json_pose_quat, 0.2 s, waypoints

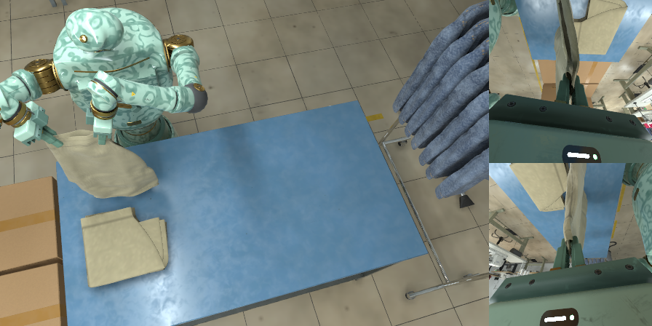R 413 -181 495, 21 41 -89, -98 8 -19, 6. L 429 -60 483, 12 -32 -94, 98 -13 17, 6. Base. Camera 1048 144 1497, -39 16 -91, 28 96 6
{"right": {"position": [0.413, -0.181, 0.495], "rotation": [0.223, -0.672, 0.702, 0.076], "gripper": 0.006}, "left": {"position": [0.429, -0.060, 0.483], "rotation": [0.161, 0.748, 0.641, -0.059], "gripper": 0.006}, "base": [0.000, 0.000, 0.000]}

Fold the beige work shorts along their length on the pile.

{"right": {"position": [0.429, -0.183, 0.490], "rotation": [0.224, -0.672, 0.702, 0.074]}, "left": {"position": [0.444, -0.063, 0.478], "rotation": [0.162, 0.748, 0.641, -0.059]}}
